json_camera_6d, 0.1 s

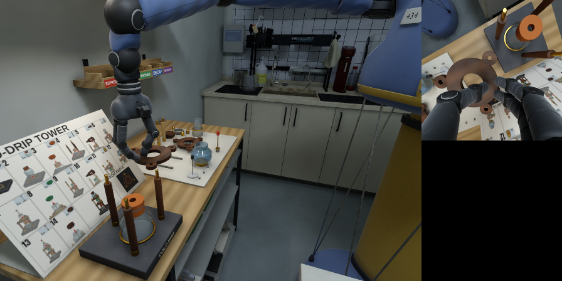R -217 33 676, 0 91 41, -76 27 -59, 9, tips 0 -17 176, 15 15 178, -15 15 178. Base. Camera 492, 1 -91 -40
{"arm": {"position": [-0.217, 0.033, 0.676], "rotation": [0.651, 0.313, -0.692, -0.759, 0.265, -0.595], "gripper": 0.009, "thumb": [0.000, -0.017, 0.176], "index": [0.015, 0.015, 0.178], "middle": [-0.015, 0.015, 0.178]}, "base": [0.000, 0.000, 0.000]}

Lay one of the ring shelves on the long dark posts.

{"arm": {"position": [-0.219, 0.030, 0.622], "rotation": [0.658, 0.321, -0.682, -0.753, 0.267, -0.601], "gripper": 0.000, "thumb": [0.000, 0.010, 0.162], "index": [0.015, -0.006, 0.168], "middle": [-0.015, -0.007, 0.168]}, "base": [0.000, 0.000, 0.000]}
